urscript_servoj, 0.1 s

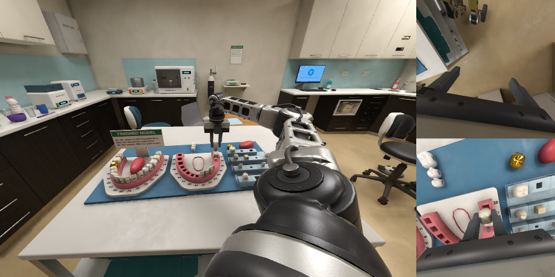R joints 64 88 -59 78 -92 94 43, 362 -587 949, 1 0 -100, -79 -61 -1, 26. L joints -14 139 39 86 138 -105 26, 377 298 1240, 0 0 -100, 0 100 0, 110. Torso joints 386. Base. Head -58 28. Camera 88 -77 1287, 47 -75 -47, -85 -53 0
servoj([1.1205, 1.5281, -1.0379, 1.3619, -1.6007, 1.6422, 0.7459]) # right
rq_move(195) # right
servoj([-0.2526, 2.4328, 0.6728, 1.4968, 2.4069, -1.8243, 0.4541]) # left
rq_move(0) # left
set_torso([0.386])
set_base([0.000, 0.000, 0.0000])
set_head([-1.0143, 0.4880])

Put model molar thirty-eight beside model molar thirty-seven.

servoj([1.0938, 1.5605, -1.0530, 1.3652, -1.5358, 1.5670, 0.7229]) # right
rq_move(252) # right
set_base([0.000, 0.000, -0.0001])
set_head([-1.0129, 0.4880])
